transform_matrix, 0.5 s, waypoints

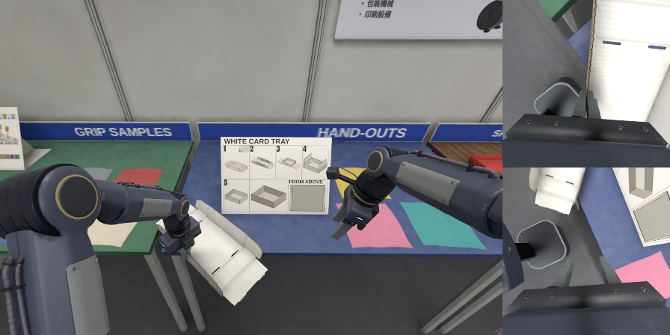R 458 -227 1013, 9 25 -97, 94 -34 0, 50. L 488 209 838, 0 1 -100, 74 -68 -1, 2. Base. Camera 60 0 1511, 80 0 -61, 0 -100 0
right matrix: 0.329 0.940 0.088 0.458 0.908 -0.341 0.245 -0.227 0.261 -0.001 -0.965 1.013; gripper: 0.050
left matrix: 0.678 0.735 -0.004 0.488 0.735 -0.678 0.009 0.209 0.004 -0.009 -1.000 0.838; gripper: 0.002
base: 0.000 0.000 0.000

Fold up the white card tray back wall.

right matrix: 0.329 0.940 0.088 0.458 0.908 -0.341 0.245 -0.227 0.260 -0.001 -0.966 1.013
left matrix: 0.473 0.881 -0.011 0.476 0.881 -0.472 0.010 0.145 0.004 -0.015 -1.000 0.838; gripper: 0.000
